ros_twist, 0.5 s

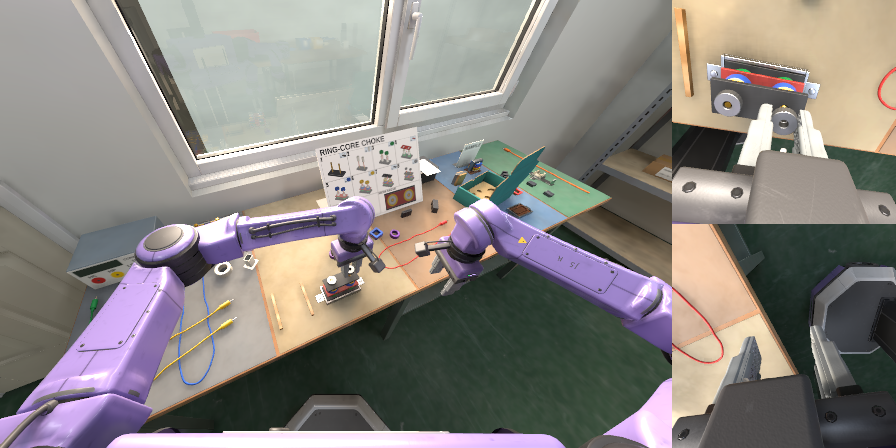R 413 -268 884, 0 0 -100, -98 -18 0, 51. L 464 -39 853, 0 0 -100, 41 -91 1, 24. Base. Head 0 47. Camera 130 0 1396, 68 0 -73, 0 -100 0

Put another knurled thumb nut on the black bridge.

right_twist: {linear: {x: 0.000, y: 0.000, z: 0.000}, angular: {x: 0.00, y: 0.00, z: 0.00}}
right_gripper: {position: 0.051}
left_twist: {linear: {x: 0.000, y: -0.001, z: -0.018}, angular: {x: 0.00, y: 0.00, z: 0.00}}
left_gripper: {position: 0.000}
cmd_vel: {linear: {x: 0.000, y: 0.000}, angular: {z: 0.000}}
head: {pan: 0.00, tilt: 0.00}
